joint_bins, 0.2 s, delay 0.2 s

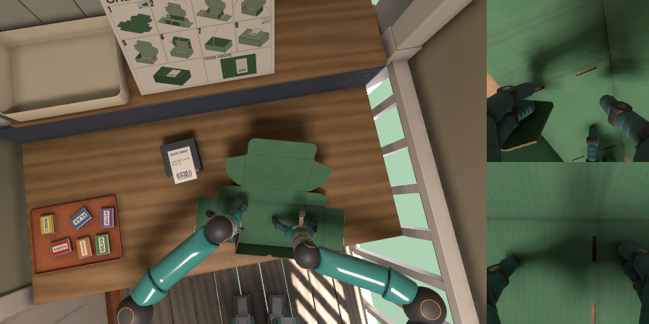R joints 99 44 -84 95 -118 72 -10, 577 -73 20, 37 -2 -93, -1 -100 2, 117, tips 0 -67 146, 12 64 147, -12 70 145. L joints 87 49 -58 84 -97 81 22, 576 118 53, 6 -22 -97, 88 -46 15, 73, tips 0 45 145, 12 -44 146, -12 -46 146. Torso joints 420. Base. Camera 624 115 1089, 14 -1 -99, 0 -100 1

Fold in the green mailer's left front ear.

128 128 128 128 128 128 128 208 128 128 128 128 128 128 128 128 128 125 126 126 140 122 126 141 145 128 128 128 128 128 128 128 128 128 128 128 128 128
